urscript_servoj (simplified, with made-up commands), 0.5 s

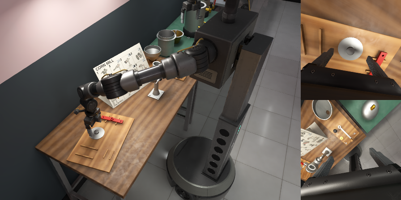R joints 138 45 -120 131 -73 29 -163, 400 -300 442, 0 0 -100, -42 -91 0, 110. L joints 74 52 -111 60 -55 8 -59, 512 557 66, 0 0 -100, 33 -94 0, 102. Torso joints 854. Base. Camera -285 1085 1155, 43 -58 -69, -81 -59 -1
right: servoj([2.4133, 0.7782, -2.0925, 2.2950, -1.2681, 0.4992, -2.8415])
right: rq_move(0)
left: servoj([1.2878, 0.9060, -1.9386, 1.0401, -0.9671, 0.1314, -1.0268])
left: rq_move(19)
set_torso([0.854])
set_base([0.000, 0.000, 0.0000])

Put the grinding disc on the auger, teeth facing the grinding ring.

left: servoj([1.2111, 0.8536, -1.9421, 0.9396, -0.9033, 0.1625, -1.0474])
left: rq_move(139)
set_base([0.000, 0.000, -0.0002])
